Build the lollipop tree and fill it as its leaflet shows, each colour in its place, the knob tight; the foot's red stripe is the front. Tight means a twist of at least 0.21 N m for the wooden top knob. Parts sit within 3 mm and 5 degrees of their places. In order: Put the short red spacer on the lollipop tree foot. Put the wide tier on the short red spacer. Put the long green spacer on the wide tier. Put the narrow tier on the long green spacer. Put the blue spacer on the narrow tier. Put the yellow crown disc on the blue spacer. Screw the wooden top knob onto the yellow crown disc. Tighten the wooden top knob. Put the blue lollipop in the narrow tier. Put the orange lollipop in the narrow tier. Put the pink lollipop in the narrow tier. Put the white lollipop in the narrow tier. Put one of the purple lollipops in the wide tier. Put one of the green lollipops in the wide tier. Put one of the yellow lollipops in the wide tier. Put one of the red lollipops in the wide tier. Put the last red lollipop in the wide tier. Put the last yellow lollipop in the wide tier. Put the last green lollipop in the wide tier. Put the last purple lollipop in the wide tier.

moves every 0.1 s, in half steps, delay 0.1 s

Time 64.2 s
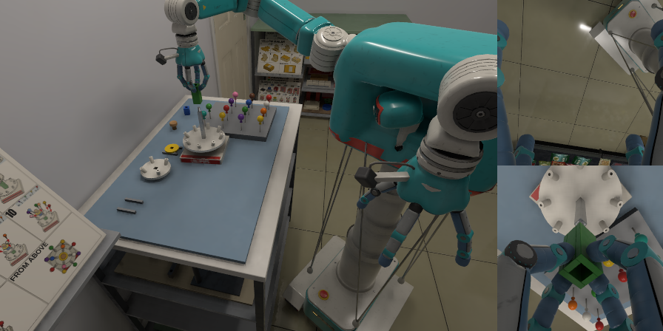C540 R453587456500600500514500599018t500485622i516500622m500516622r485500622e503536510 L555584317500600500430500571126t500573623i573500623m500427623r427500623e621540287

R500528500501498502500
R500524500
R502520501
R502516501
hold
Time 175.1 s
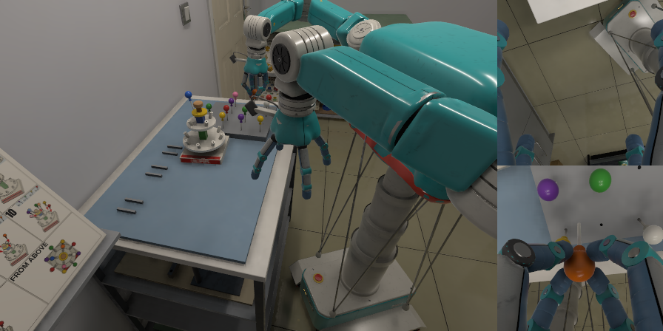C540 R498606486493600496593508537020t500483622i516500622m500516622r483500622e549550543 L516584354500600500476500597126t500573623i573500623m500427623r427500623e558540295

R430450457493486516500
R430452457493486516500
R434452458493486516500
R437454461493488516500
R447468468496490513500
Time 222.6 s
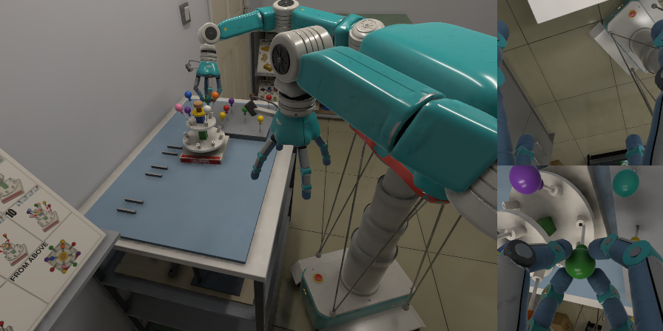C540 R457610483491591459595521525022t500482624i518500623m500518623r482500624e530555529 L516584354500600500476500597126t500573623i573500623m500427623r427500623e558540295

hold
Rm500497500
hold
Rt500502499
hold
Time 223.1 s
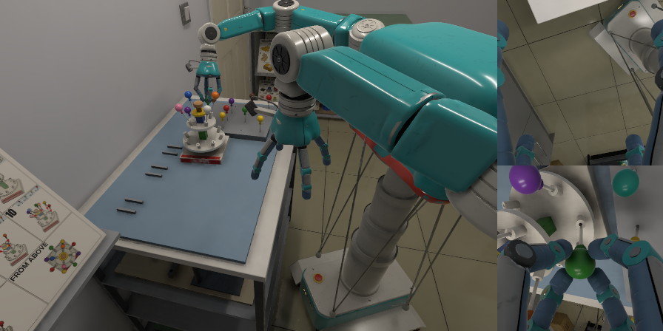C540 R457610483491591459595521525022t500482624i518500623m500518624r482500623e530555529 L516584354500600500476500597126t500573623i573500623m500427623r427500623e558540295

R501496501499500501500
R501496501494500503500i497500500r503500500
R501496501492500503500t500501499
R501498501493500501500
Ri497500499m500497498
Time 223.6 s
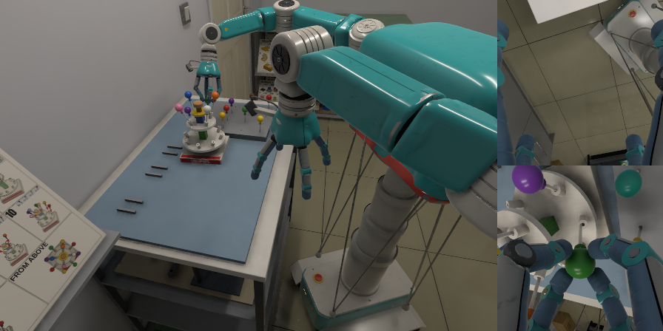C540 R457610483490589455594523524023t500482623i518500624m500518624r482500623e531555530 L516584354500600500476500597126t500573623i573500623m500427623r427500623e558540295

Rt500502499
hold
Ri497500498
hold
hold
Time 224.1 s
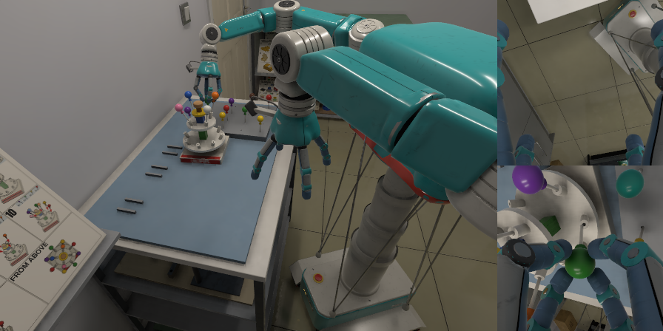C540 R457610483490588454594523524023t500482623i518500624m500518623r482500623e531556530 L516584354500600500476500597126t500573623i573500623m500427623r427500623e558540295

Rm500498499
hold
hold
hold
Ri498500499r503500498
hold
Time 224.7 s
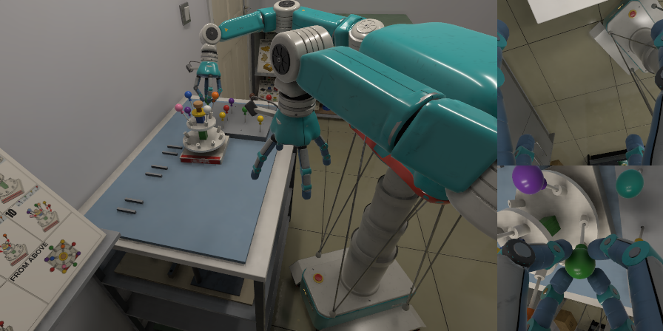C540 R457610483490588454594523524023t500482623i518500623m500518623r482500623e531556530 L516584354500600500476500597126t500573623i573500623m500427623r427500623e558540295

R503498500501500499500
R501502499r502500499
R501506496501500499500m500497499
R500508494t500502500
R500504497
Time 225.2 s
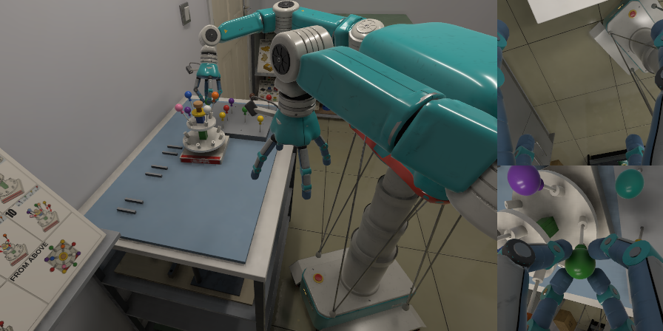C540 R457612482491589455594522524023t500482623i518500623m500518623r482500623e531556530 L516584354500600500476500597126t500573623i573500623m500427623r427500623e558540295

Ri497500499
hold
hold
R503502497
R501510493
R501512493t500502499
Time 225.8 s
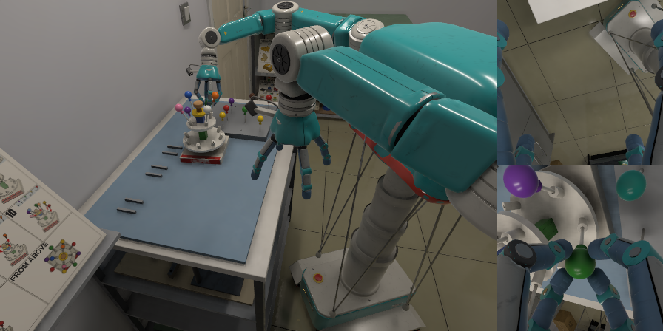C540 R457613481491589455595522524022t500482623i518500623m500518623r482500623e530557529 L516584354500600500476500597126t500573623i573500623m500427623r427500623e558540295

R500508494r502500500
R501504496
hold
hold
hold
Rt500497499i502500500m500501500r498500499
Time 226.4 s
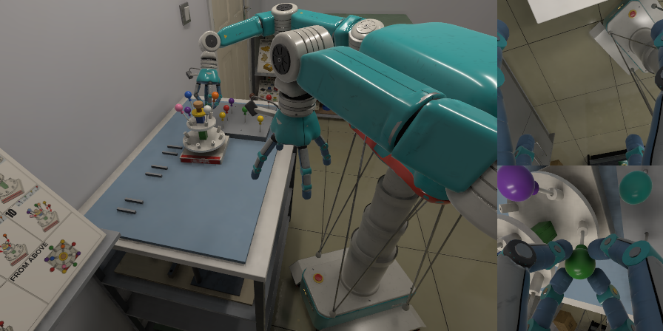C540 R457616480491589455594522524022t500482623i518500623m500518623r482500623e529558529 L516584354500600500476500597126t500573623i573500623m500427623r427500623e558540295

Rt500488499i511500500m500511500r489500499
R501496501t500486499i513500500m500513500r487500499
Rt500491500i510500500r490500500
Rt500497501i505500500m500505500r496500501
Rt500501501i501500500m500501500
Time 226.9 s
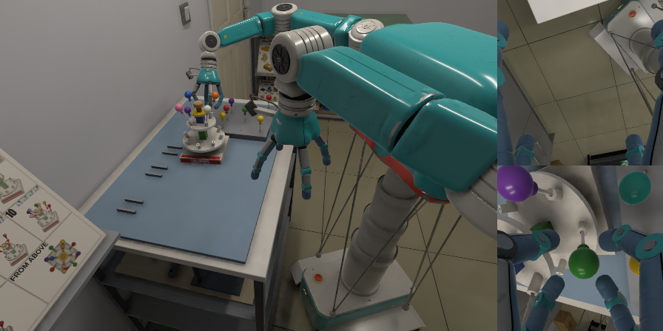C540 R457616480491589455595522524047t500469622i529500623m500529623r471500622e529558529 L516584354500600500476500597126t500573623i573500623m500427623r427500623e558540295

hold
hold
R501494501
R504476510
R507454518500498500500
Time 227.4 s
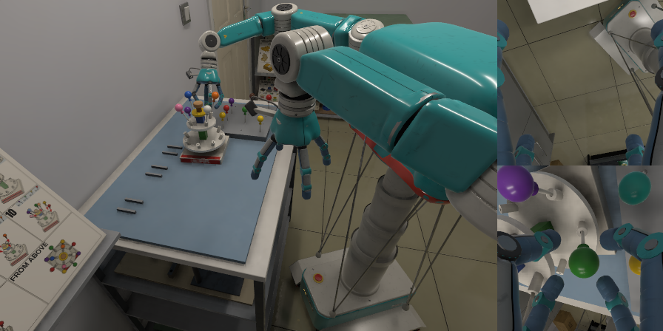C540 R457615481491589455595522524046t500471623i530500623m500530623r471500623e529558529 L516584354500600500476500597126t500573623i573500623m500427623r427500623e558540295

R510440518506490503500
R511436511514484505500
R514436503520478505500
R518438501521474507500
R528448502521472507500
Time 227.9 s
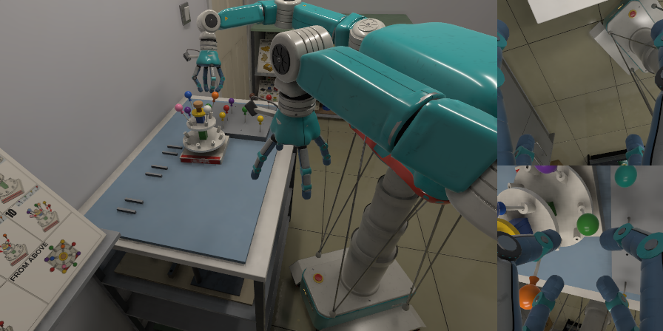C540 R460598484493594466588522542046t500471623i530500623m500530623r471500623e531550529 L516584354500600500476500597126t500573623i573500623m500427623r427500623e558540295

R538464501521472507500
R538498501521472507500
R533528501521472507500
R521544501521472507500e503500503
R511548500523472508500
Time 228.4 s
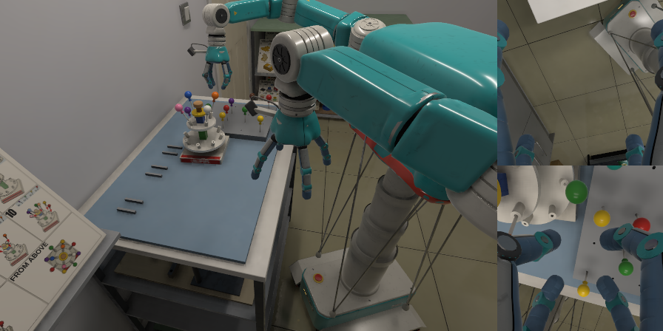C540 R468600485493599484572516568046t500471623i530500623m500530623r471500623e534547531 L516584354500600500476500597126t500573623i573500623m500427623r427500623e558540295

R506552497523472508500
R503558497521474507500
R501560499521474507500
R501558499520474508500
R501556501516480507500
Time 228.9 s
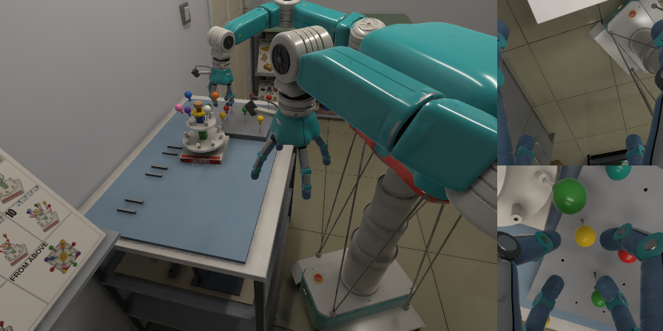C540 R469615485489599501553505585046t500471623i530500623m500530623r471500623e531550529 L516584354500600500476500597126t500573623i573500623m500427623r427500623e558540295

R499550501510488504500
R497546503504494501500
R497536503
R500520503
hold
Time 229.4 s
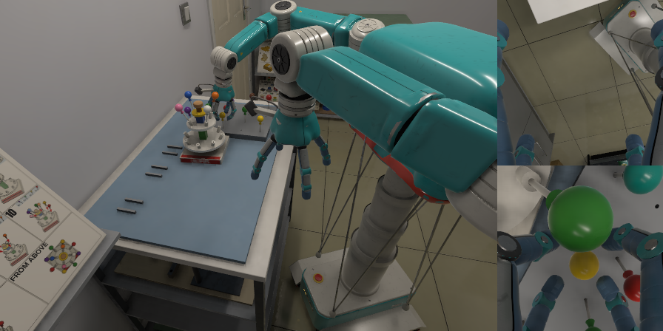C540 R468629485486599506546501589046t500471623i530500623m500530623r471500623e529556528 L516584354500600500476500597126t500573623i573500623m500427623r427500623e558540295

hold
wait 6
R503496503t500507500i494500500m500494500r507500500
R503496506t500511500i488500500m500488500r512500500
R504496504t500504499i495500499m500494499r506500498
Rt500514494i479500491m500479491r521500490
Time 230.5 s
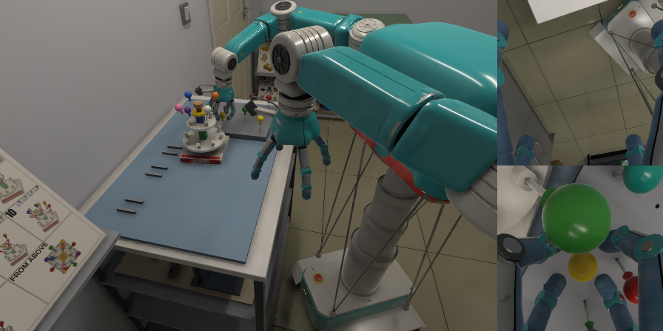C540 R468629486486599506546501589035t500476623i525500623m500525623r476500624e529556528 L516584354500600500476500597126t500573623i573500623m500427623r427500623e558540295

Rt500503500i496500500m500496500r503500500
Rt500510496i486500494m500486494r514500494
Rt500520488i472500482m500473482r528500482
Rt500526481i464500470m500465471r535500470
Rt500523485i467500475m500469476r532500475
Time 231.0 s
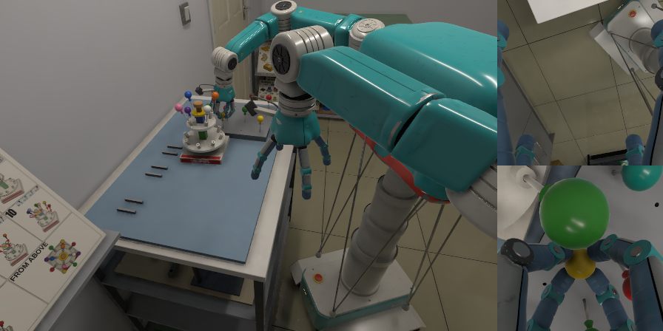C540 R468629486486599506546501589018t500484621i517500621m500515621r485500621e529556528 L516584354500600500476500597126t500573623i573500623m500427623r427500623e558540295

Rt500522486i469500477m500470478r530500477
R501492501t500521486
R501484501
R501474501
R503468500
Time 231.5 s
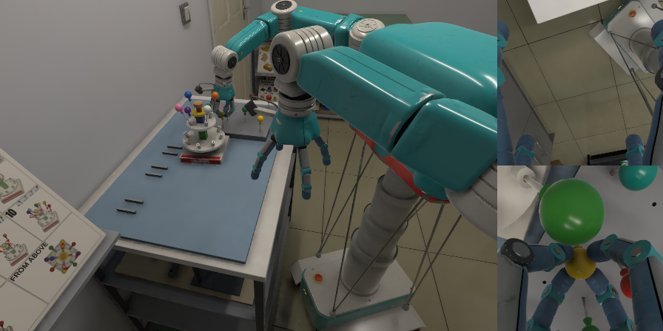C540 R468627486486599506546501589018t500484621i517500621m500515621r485500620e529556528 L516584354500600500476500597126t500573623i573500623m500427623r427500623e558540295

R501458501
R503450503
R503446503
R504446501
R506452500499494504500e511474506
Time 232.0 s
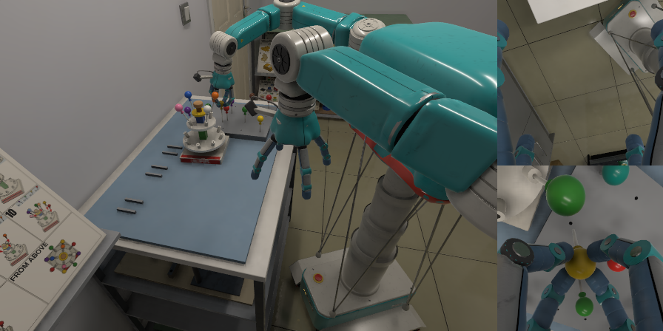C540 R468615486486599506546501589018t500484621i517500621m500515621r485500620e531552529 L516584354500600500476500597126t500573623i573500623m500427623r427500623e558540295

R504458499497486509500
R506454497495480514500
R507446493493476518500
R511446489495474520500
R515456481495472520500
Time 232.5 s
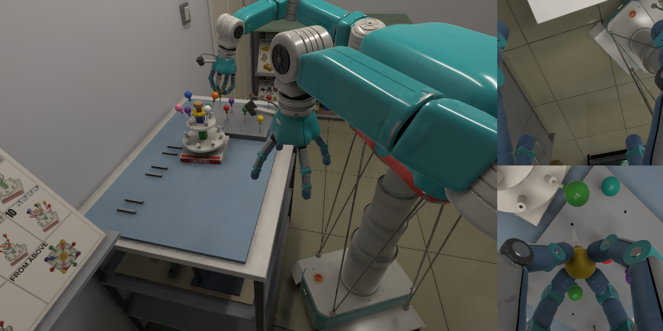C540 R469603485473596499530509595018t500484621i517500621m500515621r485500620e537546533 L516584354500600500476500597126t500573623i573500623m500427623r427500623e558540295

R521474470493472521500
R526496462492474520500
R525518463493474518500
R521532470493474518500
R515534479495480514500
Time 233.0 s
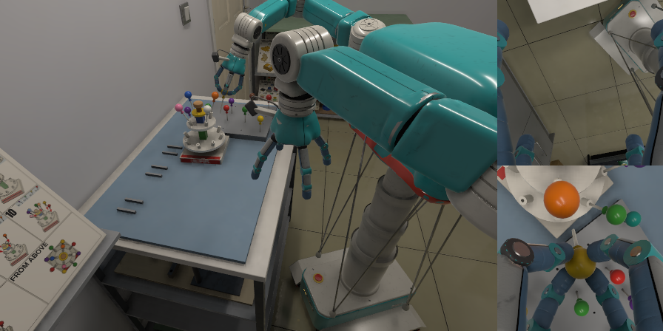C540 R475602476457589485502518598018t500484621i517500621m500515621r485500620e544544538 L516584354500600500476500597126t500573623i573500623m500427623r427500623e558540295

R508530486496486510500
R498528490i468500476r530500477
R494526492
R494514494500500500500
hold
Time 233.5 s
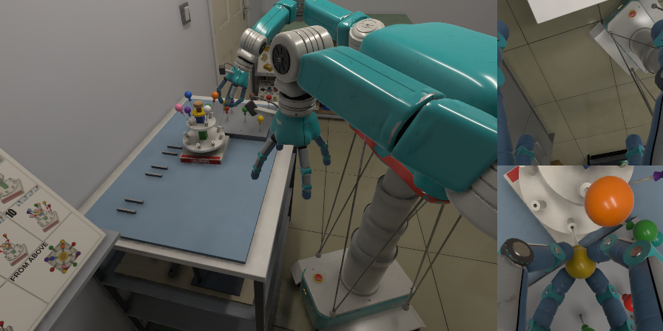C540 R475610472454586479492520598018t500484621i517500621m500515621r485500620e544548539 L516584354500600500476500597126t500573623i573500623m500427623r427500623e558540295

hold
hold
hold
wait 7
R501496501496500501500
R501496501493498501500
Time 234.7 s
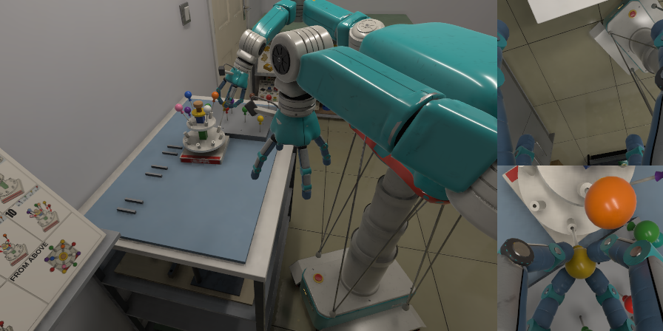C540 R475610472454586479492520598018t500484621i517500621m500515621r485500620e543548539 L516584354500600500476500597126t500573623i573500623m500427623r427500623e558540295

R501498501
R501500501
R500506497
R497512494
R491518494
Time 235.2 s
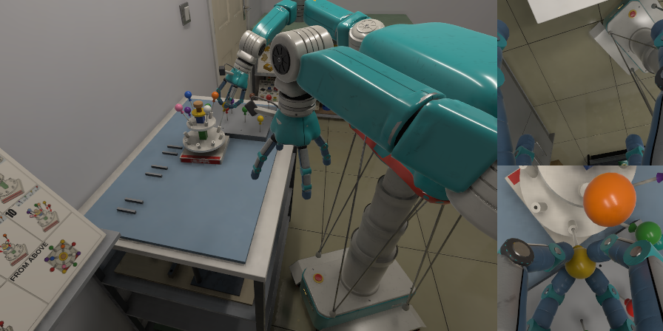C540 R474611472453585476491523597018t500484621i517500621m500515621r485500620e544548540 L516584354500600500476500597126t500573623i573500623m500427623r427500623e558540295

R491520494
R496512496
hold
hold
hold
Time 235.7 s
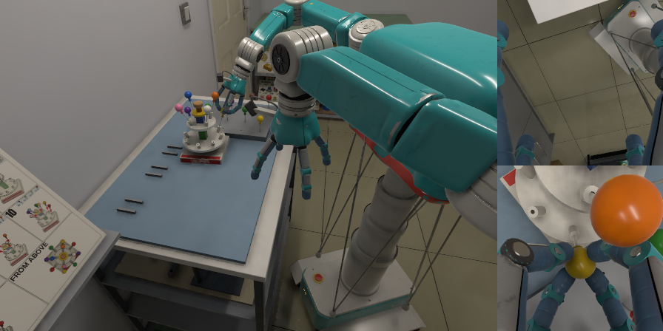C540 R473616471453585476491523597018t500484621i517500621m500515621r485500620e542551538 L516584354500600500476500597126t500573623i573500623m500427623r427500623e558540295

Rt500511494i482500490m501483491r517500490
Rt500500501i499500500m500499500r501500500
Rt500499500i501500500m500501500r499500500
Rt500498500i502500500m500502500r498500500
Rt500497499i503500499m500503499r497500499
Rt500492500i508500500m500509500r491500500
Rt500491501i509500501m500510501r490500501
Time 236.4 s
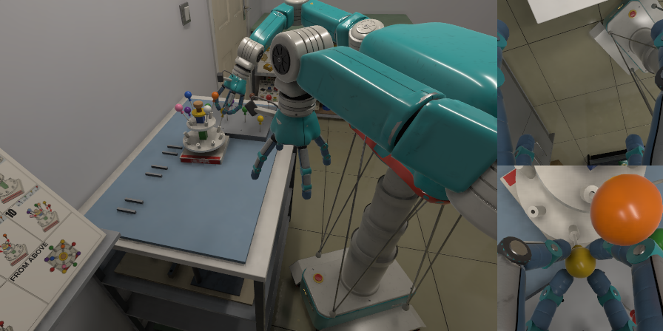C540 R473616471453585476491523597024t500480622i520500622m500518621r482500621e542551538 L516584354500600500476500597126t500573623i573500623m500427623r427500623e558540295

Rr491500502
Ri504500501m500505502
Rt500498501i502500501
Rr498500501
Rm500501500
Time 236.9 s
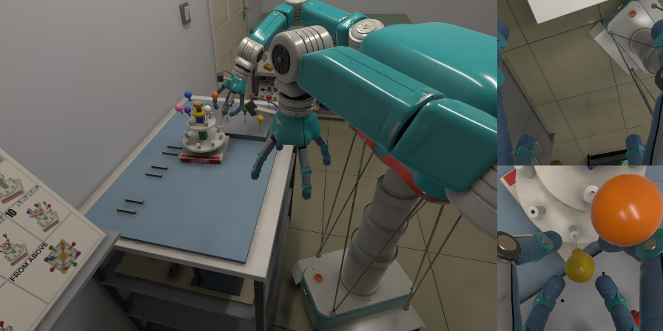C540 R473616471453585476491523597044t500472623i528500623m500529623r472500622e542551538 L516584354500600500476500597126t500573623i573500623m500427623r427500623e558540295

R507486504
R517468508
R520462517500506497500
R513470527500514489500
R503484534501520484500
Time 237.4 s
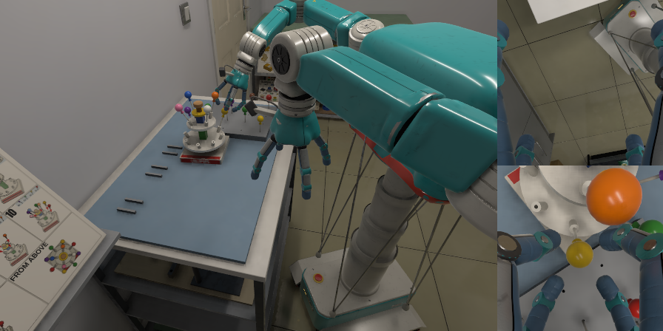C540 R475611473453585477493523597046t500471623i529500623m500529623r471500623e545548540 L516584354500600500476500597126t500573623i573500623m500427623r427500623e558540295

R495494537501524482500
R492498540503528480500
R493500538503528480500
R493502538501528479500e489496492
R493504535501528479500
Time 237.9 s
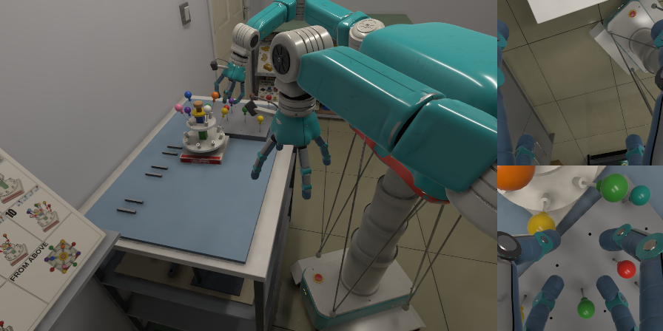C540 R474610484467593488522520595046t500471623i529500623m500530623r471500623e544547539 L516584354500600500476500597126t500573623i573500623m500427623r427500623e558540295

R492506534503528480500
R493510535504526479500
R495514534504526479500
R493520533503528480500
R495524528503528480500
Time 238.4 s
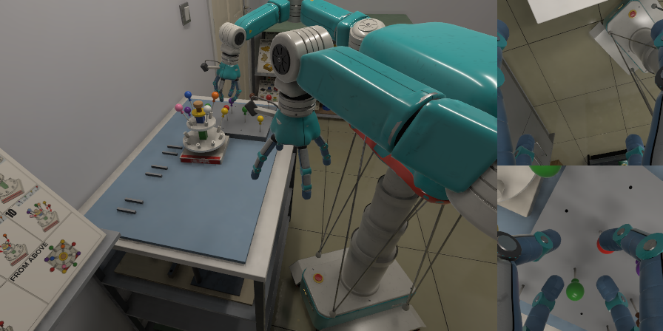C540 R473613493483598496547512588046t500471623i529500623m500530623r471500623e540548537 L516584354500600500476500597126t500573623i573500623m500427623r427500623e558540295

R496526524503528480500
R497530520503522483500
R496536516500514489500
R497538511500508494500
R501538504
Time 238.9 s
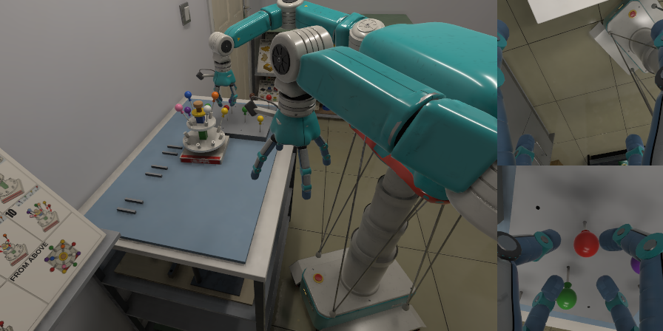C540 R471623499499600499566501575046t500471623i529500623m500530623r471500623e535553533 L516584354500600500476500597126t500573623i573500623m500427623r427500623e558540295

R503528500
hold
hold
hold
hold
hold
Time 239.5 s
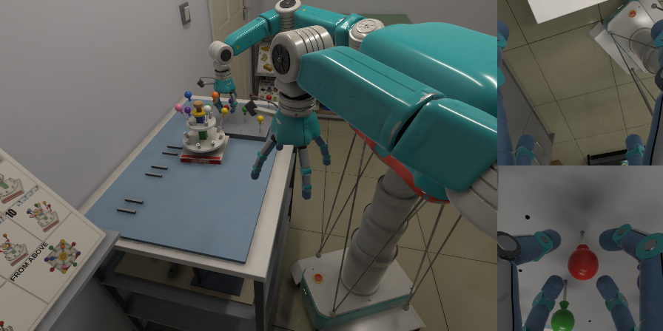C540 R471629500500600500567501574046t500471623i529500623m500530623r471500623e533555533 L516584354500600500476500597126t500573623i573500623m500427623r427500623e558540295

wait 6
R503498503t500504500i497500500m500497500r503500500
R501498504t500511500i489500500m500489500r512500500
Rt500508497i488500496m500488496r512500496
Rt500502500i498500500m500498500r502500500
Rt500503501i497500501m500496501r503500501
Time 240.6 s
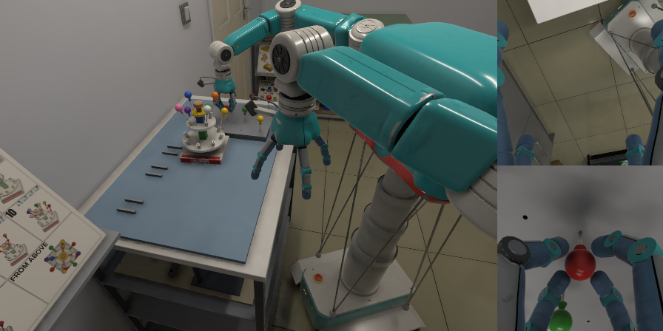C540 R471629500500600500567501574027t500479622i520500622m500520621r480500622e534555533 L516584354500600500476500597126t500573623i573500623m500427623r427500623e558540295

Rt500502501i499500502m500499502r501500502
Rt500504500m500496500r503500500
Rt500512495i483500492m500484492r517500492
Rt500501499i498500499m500498499r502500499
Rt500499501i501500501m500500501r499500501
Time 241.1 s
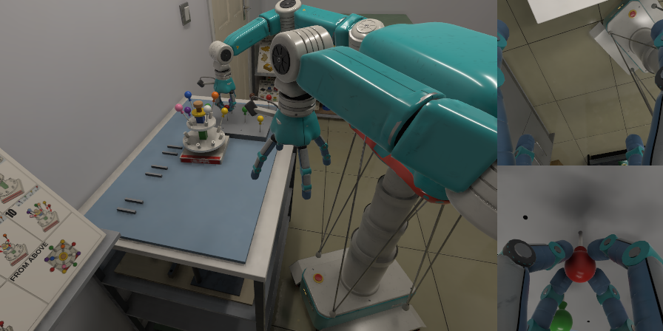C540 R471629500500600500567501574020t500483622i517500622m500517622r483500622e534555533 L516584354500600500476500597126t500573623i573500623m500427623r427500623e558540295

R501490501t500499501i501500501m500501501
R501484501i499500500m500499500r501500500
R503474500t500505498i492500497m500493497r508500497
R503468500t500507496i489500495m500489495r511500495
R501458501t500505498i492500497m500493497r507500497
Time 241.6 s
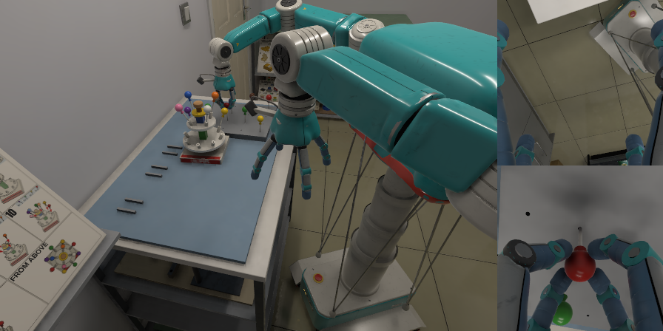C540 R471626500500600500567501574022t500483623i517500623m500517623r483500623e534554533 L516584354500600500476500597126t500573623i573500623m500427623r427500623e558540295

R501450501t500502499i495500498m500496498r505500498
R501446501i497500498m500497498r503500498
R503444500t500501499i497500499m500498499r502500499
R504444490501498504500i498500499
R508442477503496508500t500503499i494500498m500495499r506500498e506474500
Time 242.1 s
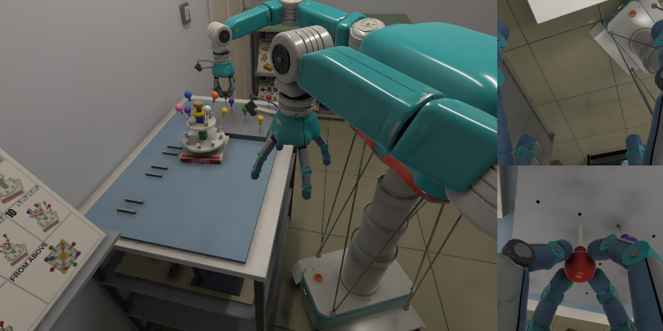C540 R471612500499600500567501574022t500482623i518500623m500518622r482500623e536550534 L516584354500600500476500597126t500573623i573500623m500427623r427500623e558540295

R511428463503494511500t500506497i490500495m500491496r510500496e508470500
R514412452504490516500t500508497i488500494m500489495r512500495e508466497
R515410442506488517500t500507497i489500495m500490495r510500495
R519416432506488517500t500506498i491500496m500491496
R520442416504488518500t500505498m500492497r509500496
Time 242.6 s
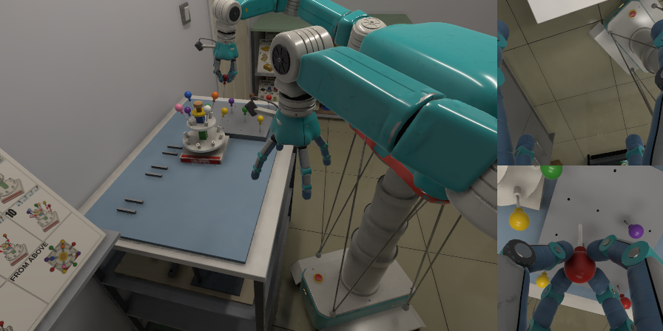C540 R474592488485599503560506580020t500483622i517500622m500517622r483500622e538542533 L516584354500600500476500597126t500573623i573500623m500427623r427500623e558540295

R524472404504488518500i492500497r508500497
R523508402506488517500t500504498m500493497r507500497
R522538409504490518500i493500497m500494497
R520564422504490518500t500503499i494500498m500495498r506500498
R519574435504490516500i495500498m500496498r505500498
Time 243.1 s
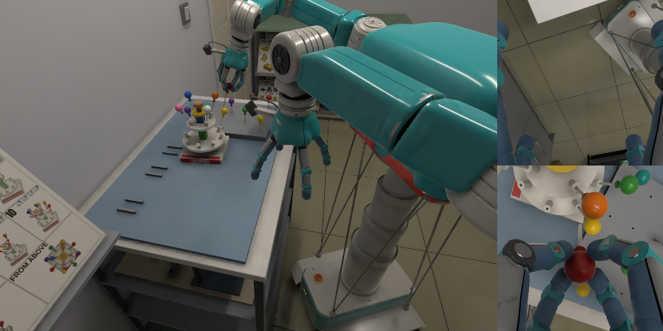C540 R479593463468594506550511586021t500483623i517500623m500517622r483500623e530541525 L516584354500600500476500597126t500573623i573500623m500427623r427500623e558540295

R512566450504490513500m500495498
R504554467502494510500m500496499e479520479
R497542486500496506500t500502499i496500498m500497499r504500498
R493530496
R494516500500500500500t500501499i497500499m500498499r503500499
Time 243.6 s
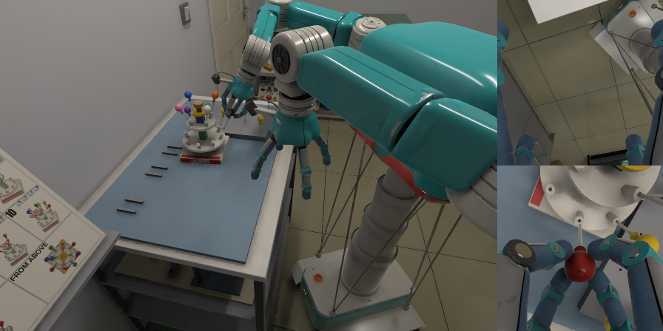C540 R480609453459591506543513589022t500482623i517500623m500517623r483500623e523548518 L516584354500600500476500597126t500573623i573500623m500427623r427500623e558540295

Rm500497499
Rt500503499i495500498m500495498r505500498
Rt500505498i491500496m500493497r508500497
Rt500506498i490500496m500491496r510500496
Ri491500496m500492496r509500496
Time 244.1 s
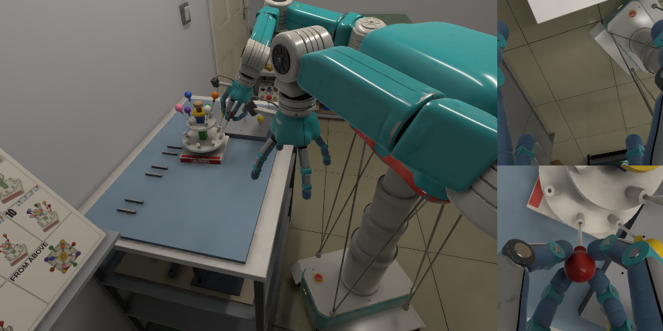C540 R479611453459591506543513589021t500483623i517500623m500517622r483500623e522549518 L516584354500600500476500597126t500573623i573500623m500427623r427500623e558540295

Rt500505498m500493497r508500497
Rt500503498i493500497m500495498r506500497
Rt500503499i495500498m500496499r505500498
Rt500502499
Rt500504498i494500497m500494497r506500497
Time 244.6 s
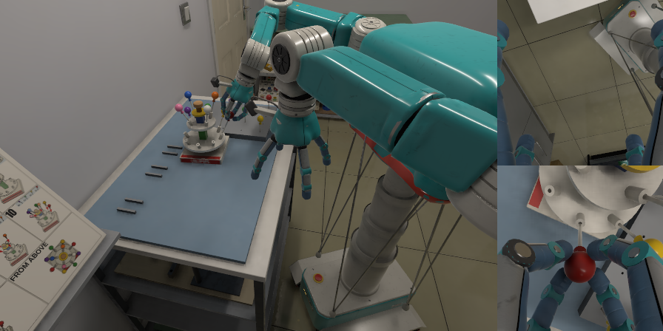C540 R479610453459591506543513589021t500483623i517500623m500517623r483500623e522549518 L516584354500600500476500597126t500573623i573500623m500427623r427500623e558540295

Rt500503498m500495497
Rm500495498
Rt500504498i492499497m500493497r507499497
R500500500t500508497i487499494m500488495r512499494
R497506500t500511495i483499491m500484492r517499491
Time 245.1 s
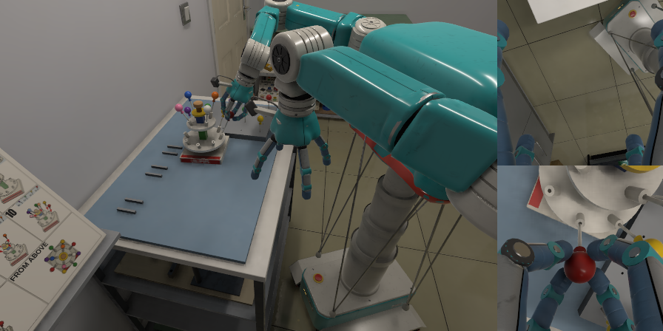C540 R479611453459591506543513589021t500483622i517500622m500517622r483500622e522549518 L516584354500600500476500597126t500573623i573500623m500427623r427500623e558540295

R496514501
R493516501t500510496i485499492m500486493r515499493
R493516501t500508496i486499493m500487493r514499493
R493514501i487499494m500488494r513499494
R496510501t500507497i489499495m500490495r511499495
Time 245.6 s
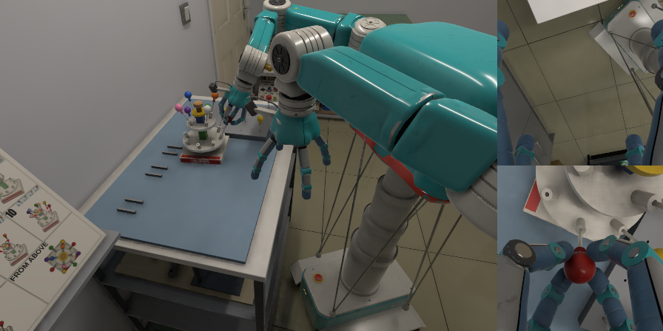C540 R477615453459591506543513589019t500483622i516500622m500516622r484500622e521551517 L516584354500600500476500597126t500573623i573500623m500427623r427500623e558540295

Rt500506497i489499495r511499495
Ri490499495m500491496r510499495
Ri490499495r510499496
Ri490499495r510499496
Rt500503499i495500498m500495498r505500498
Rt500500501i500500501m500499500r501500500
Rt500498500i501500500m500501500r499500500
